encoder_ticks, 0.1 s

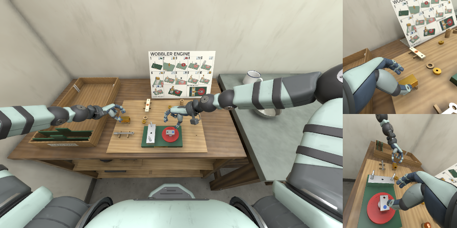R joints 131 27 33 117 -7 -12 -43, 424 2 134, -27 34 -90, 60 79 12, 44, tips 12 11 104, 20 68 105, 5 68 105, -8 34 55. L joints 142 52 2 110 -5 -6 -30, 509 277 81, 0 -52 -86, -100 0 0, 39, tips 13 -13 104, 20 -65 105, 6 -66 105, -8 -34 56. Torso joints 750. Base. Head 0 53. Camera 129 1 595, 60 0 -80, 0 -100 0
3538,2352,2426,3375,1965,1912,1561,44,12,11,104,20,68,105,5,68,105,-8,34,55,3667,2641,2066,3301,1987,1985,1706,39,13,-13,104,20,-65,105,6,-66,105,-8,-34,56,750,0,0,2048,2047,2647

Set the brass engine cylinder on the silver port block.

3554,2428,2393,3402,1966,1916,1599,44,13,10,104,20,68,105,5,69,105,-8,34,55,3667,2641,2065,3301,1987,1985,1706,40,13,-14,104,20,-65,105,6,-66,105,-8,-34,56,750,0,0,2048,2047,2647
